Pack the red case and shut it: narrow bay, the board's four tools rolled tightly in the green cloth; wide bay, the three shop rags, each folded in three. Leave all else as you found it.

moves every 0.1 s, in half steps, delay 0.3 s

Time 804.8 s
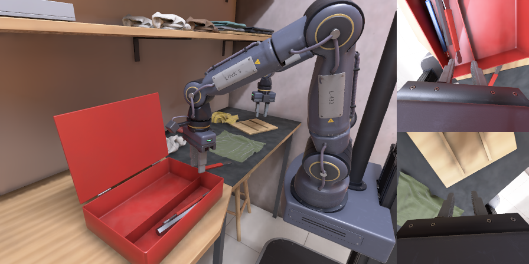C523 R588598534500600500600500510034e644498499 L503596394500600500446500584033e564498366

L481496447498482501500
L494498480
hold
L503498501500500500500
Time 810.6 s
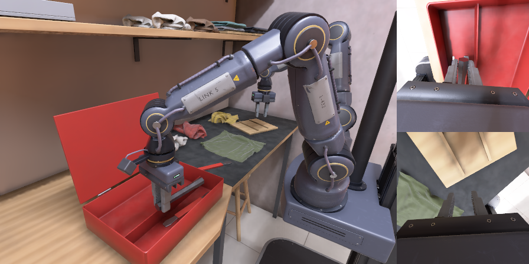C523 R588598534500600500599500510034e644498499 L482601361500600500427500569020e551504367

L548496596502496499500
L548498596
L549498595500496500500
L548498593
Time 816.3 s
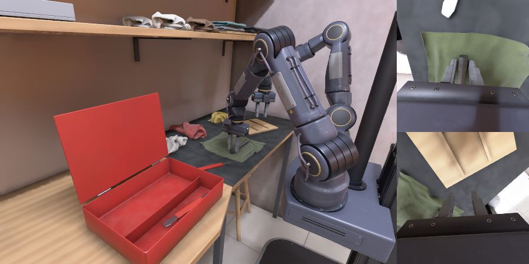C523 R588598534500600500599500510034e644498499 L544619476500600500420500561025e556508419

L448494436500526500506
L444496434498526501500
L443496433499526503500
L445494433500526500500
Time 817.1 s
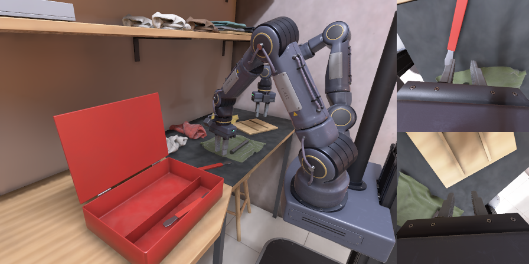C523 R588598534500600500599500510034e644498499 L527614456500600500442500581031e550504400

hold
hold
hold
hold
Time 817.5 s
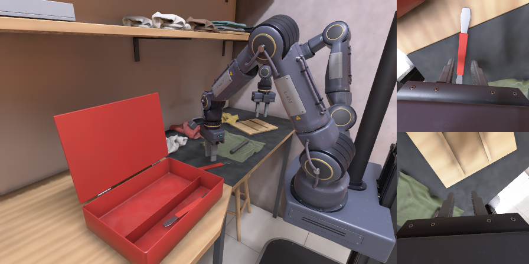C523 R588598534500600500599500510034e644498499 L516613444500600501457500590034e546504391

L502516499
L503532498
L503540498500502500500
L503534498
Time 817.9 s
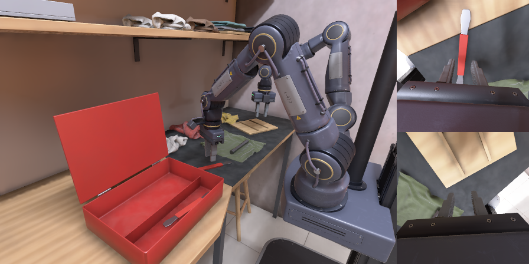C523 R588598534500600500599500510034e644498499 L516613444500600500457500590034e546504391

L503530498
L502522499
L502512499
hold
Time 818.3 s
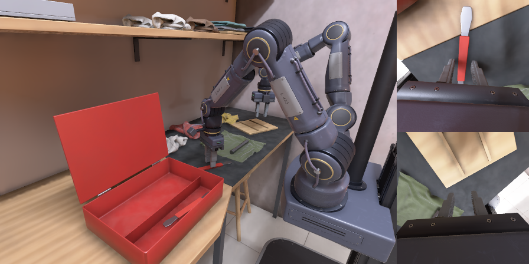C523 R588598534500600500599500510034e644498499 L517619444500600500458500591034e544507394

hold
L502498499500500500496
hold
hold
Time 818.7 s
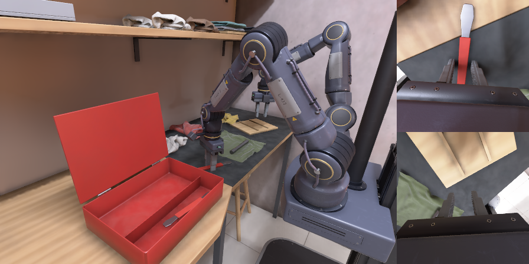C523 R588598534500600500599500510034e644498499 L517624444500600500457500590034e542508396

hold
L502500499500500500496
hold
L501498497500500500496
hold
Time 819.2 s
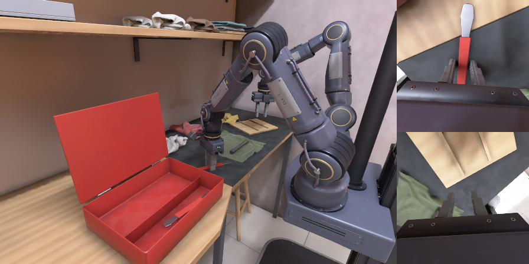C523 R588598534500600500599500510034e644498499 L517624444500600500457500590026e542508396

L502498499501500502496
hold
L502500499500500500496
hold
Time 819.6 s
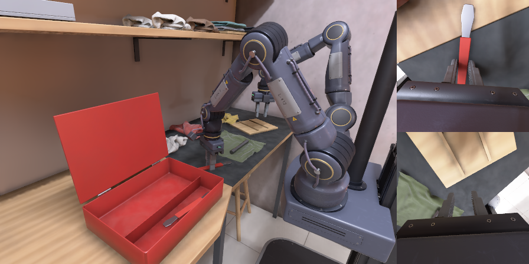C523 R588598534500600500599500510034e644498499 L517624443500600500457500590020e542508396

hold
hold
hold
hold
L500482500
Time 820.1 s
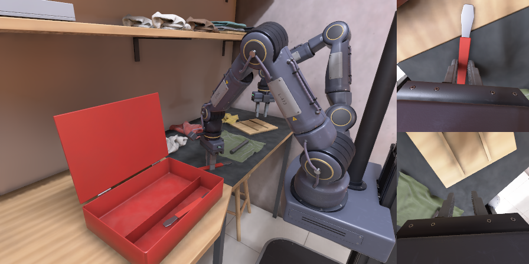C523 R588598534500600500599500510034e644498499 L517624443500600500457500590020e542508396

L500466500
L502458503
L508464509500496500500
L522474533500490500500
L536488558500484500500
L547496574500480500500
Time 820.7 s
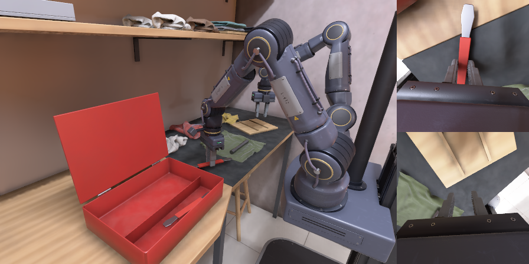C523 R588598534500600500599500510034e644498499 L517618444500600500457500590020e545506393

L550498577500478500500
L552498581500478500500
L552498581500478500500e513512559
L552498581503478501500
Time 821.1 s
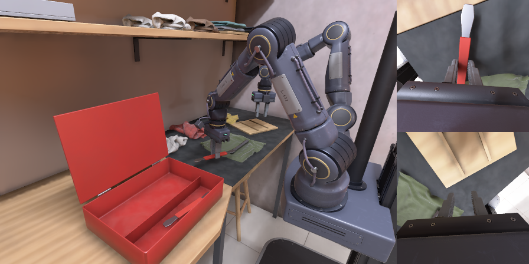C523 R588598534500600500599500510034e644498499 L523615454500600500448500586020e547505400

L551500579503478501500
L550498577500478500500
L550498577500478500500
L549500576500480500500
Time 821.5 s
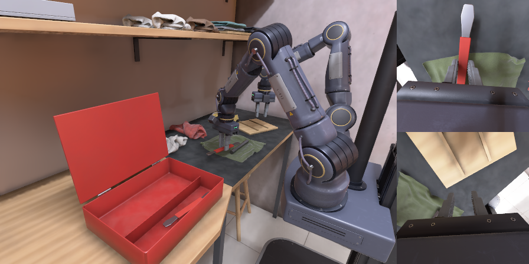C523 R588598534500600500599500510034e644498499 L534615471500600500435500576020e551507412

L543504568502482499500
L526510543503488501500
L510516515
L502522499
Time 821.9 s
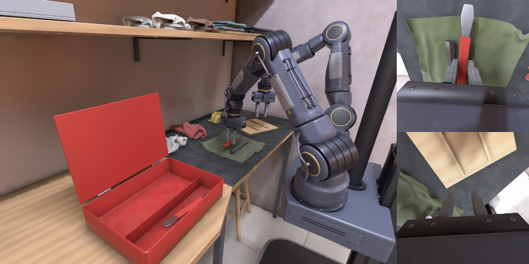C523 R588598534500600500599500510034e644498499 L544615488500600499424500565020e557511425

L501524497
L499524498
L499520498
L501512497
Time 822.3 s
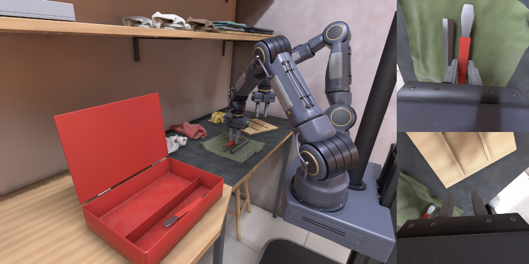C523 R588598534500600500599500510034e644498499 L548619494500600500421499561020e559514431

L501504497500500500510
L501498497500500500504
L501498497
hold
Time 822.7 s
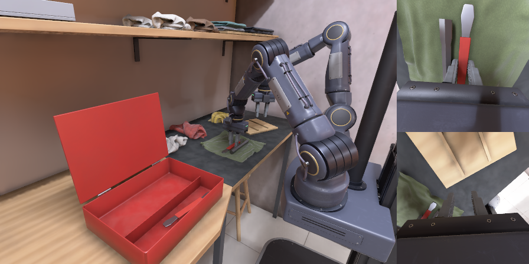C523 R588598534500600500599500510034e644498499 L547623494500600500421499561020e558516433

hold
hold
hold
hold
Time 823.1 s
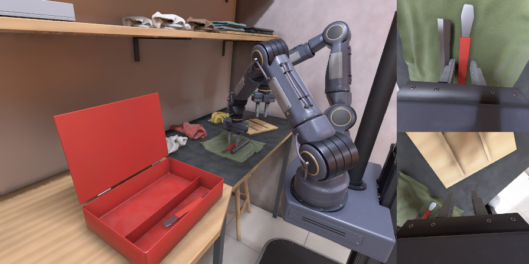C523 R588598534500600500599500510034e644498499 L547623494500600500421500561030e558516433

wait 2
L501484497
L501470497e496492486
L501462497
L496466491
L485470464
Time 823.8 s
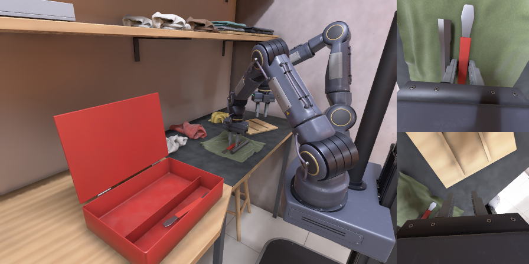C523 R588598534500600500599500510034e644498499 L547622494500600500421500561024e558515432

L473474434500500500503
L462476415
L458476405
L458478405
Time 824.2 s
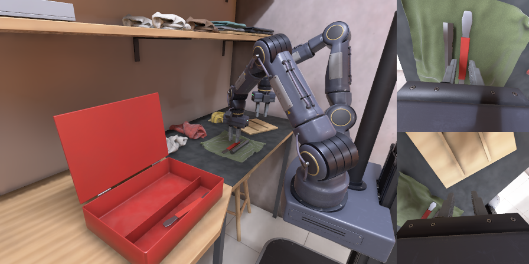C523 R588598534500600500599500510034e645498499 L546615491500600500421499561024e558512427

L459478407
L459478407
L458478405
L458478405
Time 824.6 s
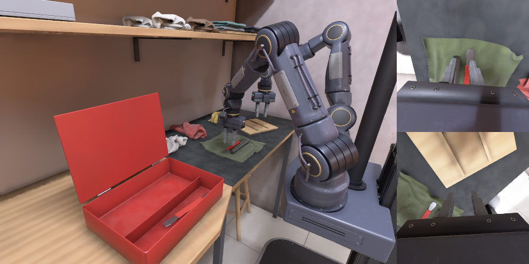C523 R588598534500600500599500510034e644498499 L538611473500600501421499561027e556505412

L459478407499500498503
L459478407
L459478407
L460480409498500501500
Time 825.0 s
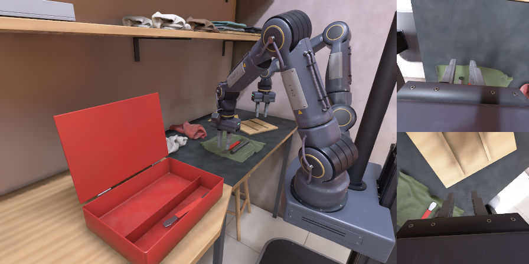C523 R588598534500600500599500510034e644498499 L529606454500600501421499561027e556500396

L460484409
L461488410498502501500
L462492412500504500500
L466496414500504500500
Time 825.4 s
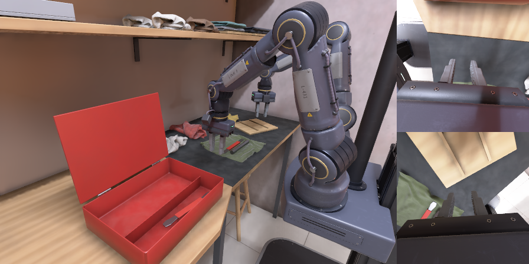C523 R588598534500600500599500510034e644498499 L521602437500600501421500561030e558498382

L468498416498504501500
L466498417498504501500
L465498415500504500500
L465500415500504500500
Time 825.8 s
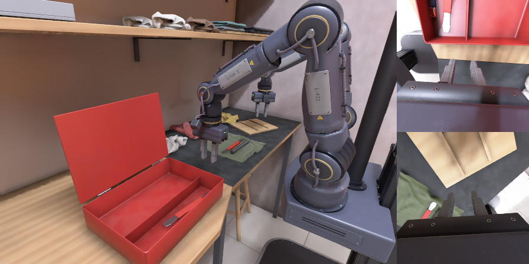C523 R588598534500600500599500510034e644498499 L512600416500600501422500563030e561498373

L466500414500506500500
L468498416
L468498420498504501500
L480498448
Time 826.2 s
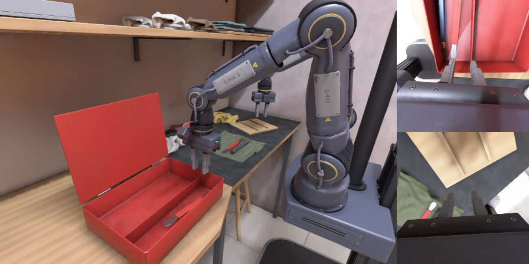C523 R588598534500600500599500510034e644498499 L505600398500600501424500565030e563498368

L493500483
hold
hold
hold
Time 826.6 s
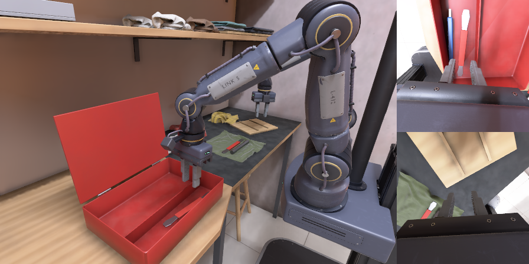C523 R588598534500600500599500510034e644498499 L499600383500600500426500567030e562498367

hold
hold
L503498501
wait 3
L502520499
L502540499500500500497
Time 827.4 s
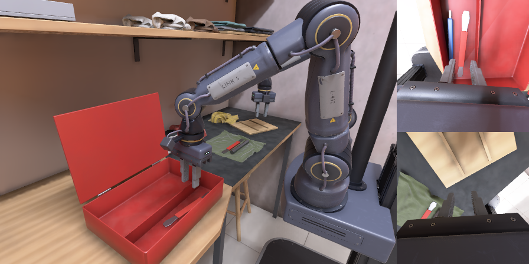C523 R588598534500600500599500510034e644498499 L499600383500600500426500567030e562498367

L503552498
L502550499
L502546499
L502542499
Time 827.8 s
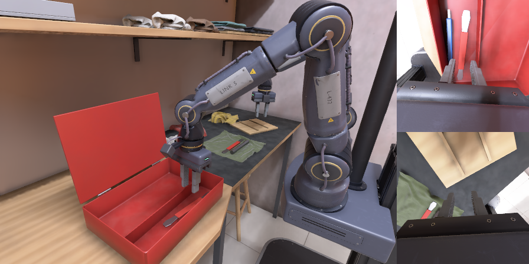C523 R588598534500600500599500510034e644498499 L498606383500600500426500567030e559499368

L503534498
L502526499
L502520499
L502520499
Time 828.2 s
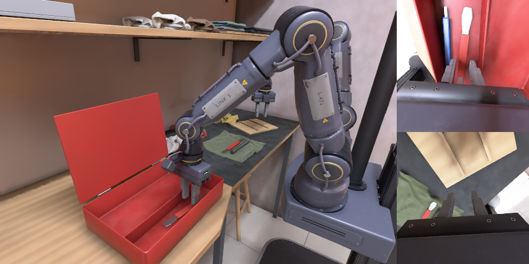C523 R588598534500600500599500510034e644498499 L499616383500600500426500567027e553501371

L503520501
L501520502
L502512499
L502504499
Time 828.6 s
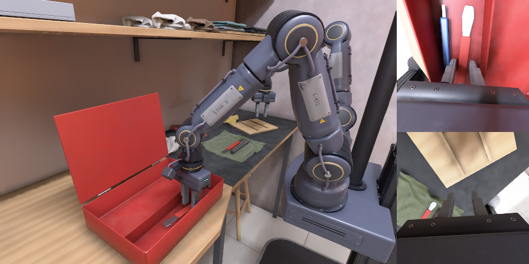C523 R588598534500600500599500510034e644498499 L499621383500600500426500567027e550503372

hold
L502500499500500500496
hold
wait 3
L502500499500500500496
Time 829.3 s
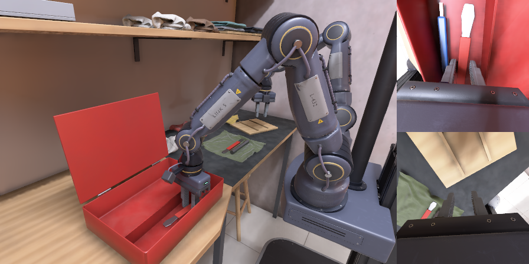C523 R588598534500600500599500510034e644498499 L499623383500600500426500567027e548504373

hold
L502500499500500500496
hold
L502500499500500500496
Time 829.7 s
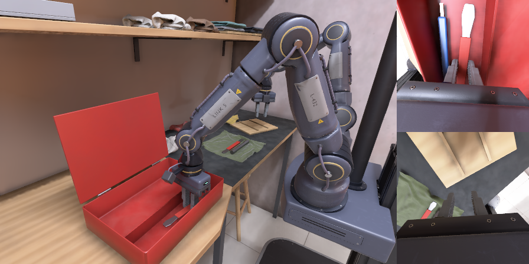C523 R588598534500600500599500510034e644498499 L499623383500600500426500567020e548504373

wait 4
L502474499
L502448499
L500434500
L501434502
L501436502
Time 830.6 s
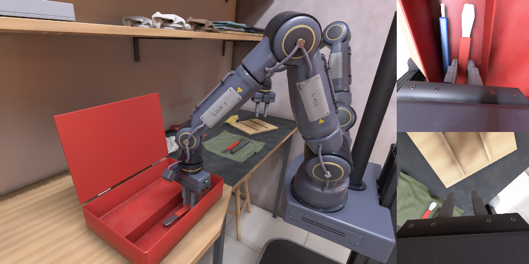C523 R588598534500600500599500510034e644498499 L499620383500600500426500567020e549503372

L504438507
L513452523
L521468546500498500500
L530482569
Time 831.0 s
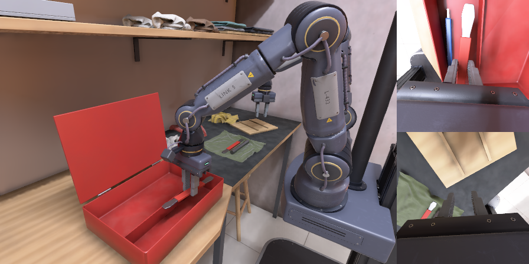C523 R588598534500600500599500510034e644498499 L499606383500600500426500567020e558500369

L538492585500498500500
L541498593500498500500
L540500591502496499500
L541500590502496499500
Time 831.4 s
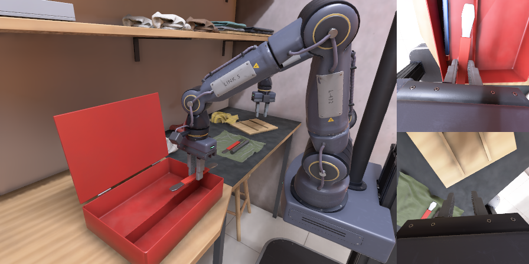C523 R588598534500600500599500510034e644498499 L503600394500600500425500567020e563498368

L542500595
L541500593501498502500
L541502590
L541506590500498500500e479506543
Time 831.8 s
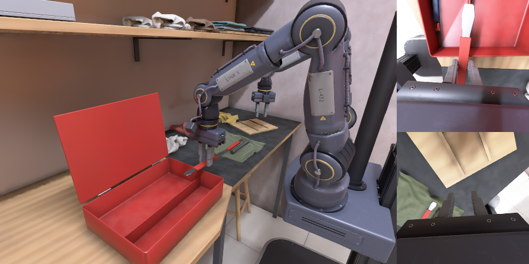C523 R588598534500600500599500510034e644498499 L512601414500600500424500565020e562498372

L541510590502498499500
L541512590502498499500
L541514590
L540516589500498500500
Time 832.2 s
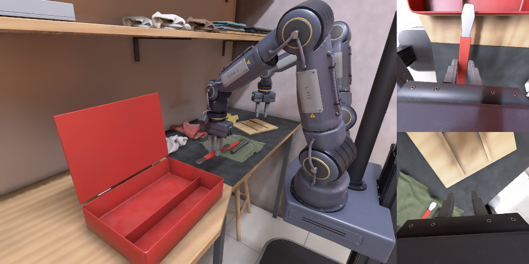C523 R588598534500600500599500510034e644498499 L520602433500600499423500564020e559498380

L540516589
L543514589503498501500
L543514589
L541514590
